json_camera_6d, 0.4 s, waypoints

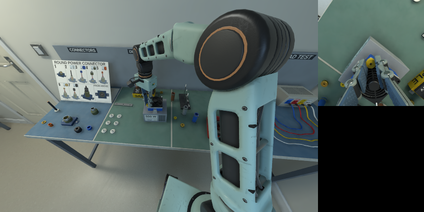R -65 -18 627, -1 69 72, -78 -45 42, 18. Camera 590, 0 -69 -72
{"arm": {"position": [-0.065, -0.018, 0.627], "rotation": [-0.619, 0.562, -0.548, -0.785, -0.451, 0.424], "gripper": 0.018}}

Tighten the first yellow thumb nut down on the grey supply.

{"arm": {"position": [-0.066, -0.017, 0.626], "rotation": [-1.000, -0.001, -0.012, -0.008, -0.719, 0.695], "gripper": 0.011}}
